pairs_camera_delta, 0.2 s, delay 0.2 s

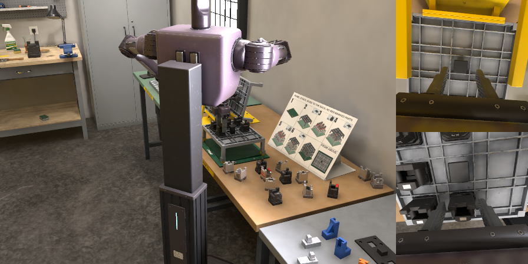R 117 -23 1944, 2 91 40, 34 37 -86, 59. L 36 -216 2254, 83 31 47, -34 -38 86, 50. Base. Camera 906, -2 -91 -41

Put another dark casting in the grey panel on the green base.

R: position x=+0 y=-28 z=-13 rotation rx=-0.1 ry=-0.7 rz=-0.3 | L: position x=+0 y=+0 z=+0 rotation rx=+0.0 ry=+0.0 rz=+0.1 | base forward=+0 left=+0 turn_left=+0.0
